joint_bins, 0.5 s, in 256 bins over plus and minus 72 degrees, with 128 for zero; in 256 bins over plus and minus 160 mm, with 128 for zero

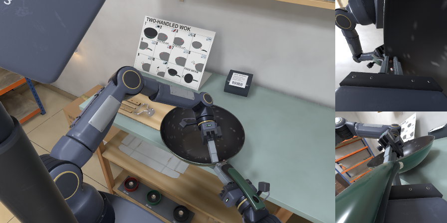R joints 70 66 42 124 67 35 20, 419 -122 67, 53 85 -2, 80 -50 -32, 7. L joints -2 75 25 61 15 87 -38, 437 -94 82, -71 -60 -37, 38 11 -92, 13. Torso joints 526. Base. Camera -63 -209 746, 63 39 -67, 52 -85 0

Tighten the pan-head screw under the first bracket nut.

128 128 128 128 128 128 128 10 123 128 110 127 153 135 217 30 128 128 128 128
